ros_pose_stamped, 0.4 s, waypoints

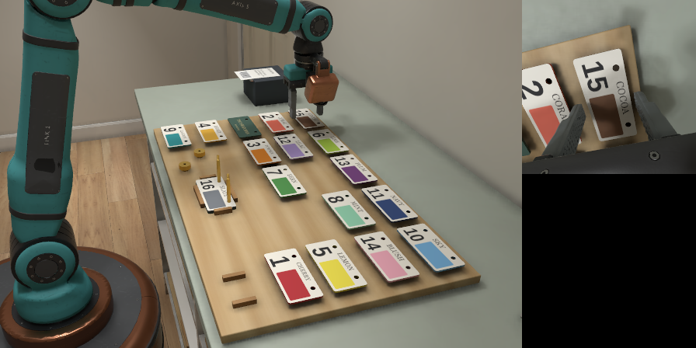R 644 333 48, 0 0 -100, 92 40 0, 62. Camera 665 -916 565, -9 87 -49, 99 11 0
pose: {position: {x: 0.6439, y: 0.3327, z: 0.0483}, orientation: {x: -0.549, y: -0.836, z: 0.001, w: 0.000}}
gripper: {position: 0.0620}

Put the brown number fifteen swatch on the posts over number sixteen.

pose: {position: {x: 0.6439, y: 0.3332, z: 0.0377}, orientation: {x: -0.549, y: -0.836, z: 0.000, w: 0.001}}
